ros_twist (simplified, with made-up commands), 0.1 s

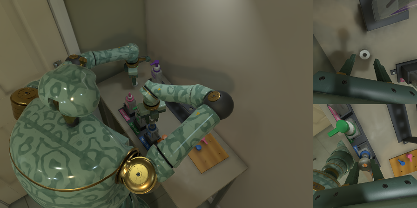R 355 -77 1009, 0 1 -100, 78 -63 -1, 31. L 596 198 876, 0 0 -100, -81 -59 0, 51. Base. Camera -161 -427 2025, 48 31 -82, 53 -85 -1

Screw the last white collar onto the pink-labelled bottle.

right_twist: {linear: {x: 0.006, y: -0.004, z: -0.083}, angular: {x: -0.05, y: -0.05, z: 0.01}}
right_gripper: {position: 0.019}
left_twist: {linear: {x: 0.000, y: 0.000, z: 0.000}, angular: {x: 0.00, y: 0.00, z: 0.00}}
left_gripper: {position: 0.051}
cmd_vel: {linear: {x: 0.000, y: 0.000}, angular: {z: 0.00}}
